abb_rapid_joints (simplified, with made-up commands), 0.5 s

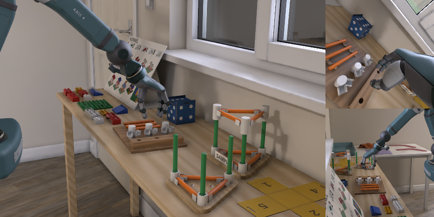R joints -12 14 120 9 -1, 560 125 857, 1 -1 -100, 97 23 1, 36, tips 15 21 124, 24 72 126, 7 72 125. Torso joints 477. Base. Camera 285 -1147 1248, 23 93 -28, 97 -23 0
MoveAbsJ [-12.4,13.7,119.7,9.3,-0.8], v10, fine, tool0;
g_MoveTo 35.9;
Set_thumb [15.4,21.4,124.0];
Set_index [23.8,72.5,125.7];
Set_middle [6.5,72.0,125.5];
Set_torso [477.0];
Set_base [0.0,0.0,0.0];

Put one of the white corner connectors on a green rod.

MoveAbsJ [-18.2,19.8,117.7,5.3,0.0], v150, fine, tool0;
g_MoveTo 36.2;
Set_thumb [15.5,20.8,124.0];
Set_index [23.7,72.4,125.7];
Set_middle [6.6,71.9,125.5];
